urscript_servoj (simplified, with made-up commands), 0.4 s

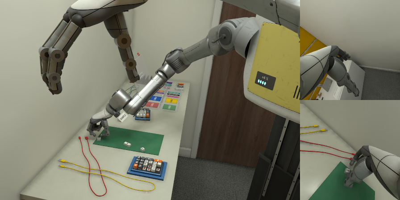R joints -8 64 -31 86 16 -32 75, 450 -648 26, -1 2 -100, 86 -52 -2, 15, tips 16 28 122, 18 73 124, 7 47 80, -11 43 71. L joints 90 42 -59 106 64 -97 78, 675 35 576, 0 0 -100, -100 0 0, 104, tips 9 10 133, 25 -112 135, 6 -113 135, -11 -113 131. Torso joints 881. Base. Camera 784 388 697, -47 -79 -39, -87 48 7
right: servoj([-0.1329, 1.1252, -0.5419, 1.4978, 0.2864, -0.5588, 1.3041])
right: rq_move(218)
right: set_thumb([0.016, 0.028, 0.122])
right: set_index([0.018, 0.073, 0.124])
right: set_middle([0.007, 0.047, 0.080])
right: set_ring([-0.011, 0.043, 0.071])
left: servoj([1.5686, 0.7307, -1.0251, 1.8579, 1.1183, -1.6959, 1.3669])
left: rq_move(0)
left: set_thumb([0.009, 0.010, 0.133])
left: set_index([0.025, -0.112, 0.135])
left: set_middle([0.006, -0.113, 0.135])
left: set_ring([-0.011, -0.113, 0.131])
set_torso([0.881])
set_base([0.000, 0.000, 0.0000])

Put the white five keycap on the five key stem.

right: servoj([-0.1286, 1.1137, -0.5430, 1.4831, 0.2741, -0.5529, 1.2990])
right: rq_move(216)
right: set_index([0.017, 0.073, 0.124])
left: servoj([1.5687, 0.7300, -1.0253, 1.8571, 1.1185, -1.6959, 1.3667])
set_base([0.000, 0.000, 0.0002])
